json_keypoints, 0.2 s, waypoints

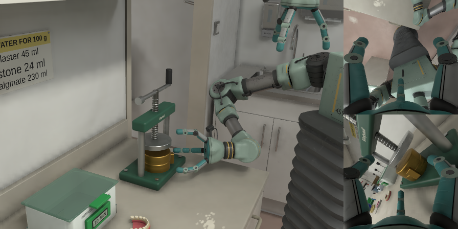R 539 -263 93, 97 -25 0, -2 -7 -100, 124, tips 0 -70 147, 61 35 147, -61 35 146. L 310 -50 485, 0 0 -100, 0 -100 0, 142, tips 0 82 147, 71 -41 147, -71 -41 147. Camera 950 768 643, -32 -88 -36, -94 33 4
{"right": {"points": [422.7, -232.1, 92.7, 540.1, -257.6, 164.5, 537.4, -267.6, 20.7], "thumb": [0.0, -69.8, 147.0], "index": [60.7, 35.1, 146.6], "middle": [-60.8, 35.4, 146.5]}, "left": {"points": [310.4, -50.0, 605.4, 310.3, -131.1, 485.4, 309.8, 31.0, 485.3], "thumb": [0.0, 82.0, 146.6], "index": [71.1, -41.1, 146.5], "middle": [-71.1, -41.0, 146.5]}}

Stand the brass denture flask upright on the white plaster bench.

{"right": {"points": [464.7, -249.0, 90.3, 582.2, -274.6, 162.0, 579.3, -284.4, 17.9], "thumb": [0.0, -69.8, 146.9], "index": [60.7, 34.7, 146.3], "middle": [-60.5, 35.3, 146.5]}, "left": {"points": [310.3, -50.9, 605.2, 310.3, -132.1, 485.3, 309.9, 30.0, 485.1]}}
